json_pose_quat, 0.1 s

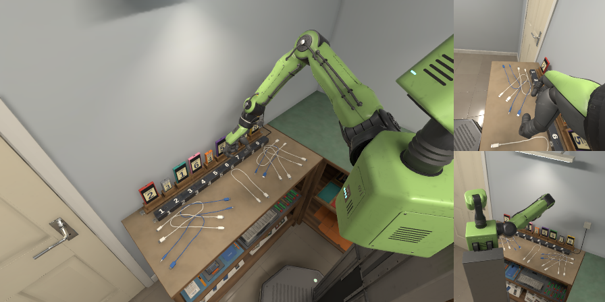R 444 -331 298, -23 23 -95, 92 38 -13, 28, tips 16 16 108, 16 74 108, 6 44 75, -10 40 66. Base. Camera 344 355 1041, 15 -68 -72, -98 -19 -3
{"arm": {"position": [0.444, -0.331, 0.298], "rotation": [0.162, -0.557, -0.814, -0.032], "gripper": 0.028, "thumb": [0.016, 0.016, 0.108], "index": [0.016, 0.074, 0.108], "middle": [0.006, 0.044, 0.075], "ring": [-0.010, 0.040, 0.066]}, "base": [0.000, 0.000, 0.000]}

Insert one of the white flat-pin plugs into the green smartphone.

{"arm": {"position": [0.413, -0.344, 0.298], "rotation": [0.199, -0.474, -0.856, -0.062], "gripper": 0.014, "thumb": [0.017, 0.026, 0.106], "index": [0.018, 0.062, 0.108], "middle": [0.006, 0.043, 0.075]}}
